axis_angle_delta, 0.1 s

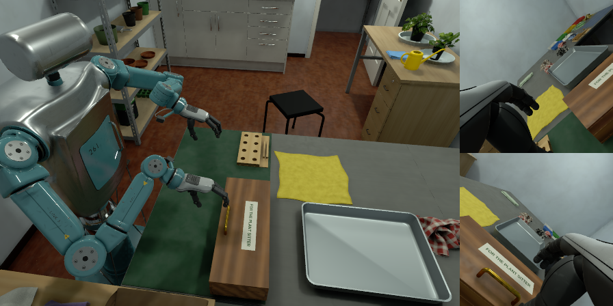R 533 -109 204, 32 0 -95, 95 0 32, 76, tips 16 1 125, 21 92 126, 4 92 126. L 465 161 260, 28 0 -96, -96 0 -28, 76, tips 15 -2 124, 21 -92 126, 4 -92 125. Base. Camera 666 -685 927, -10 75 -66, 99 13 0

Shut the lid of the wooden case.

right position: -2.2 -1.4 2.3; rotation: -0.01 1.00 0.01 1.5; gripper: 7.6; thumb: 0.0 0.0 0.0; index: 0.0 0.0 0.0; middle: 0.0 0.0 0.0
left gripper: 7.6; thumb: 0.0 0.0 0.0; index: 0.0 0.0 0.0; middle: 0.0 0.0 0.0
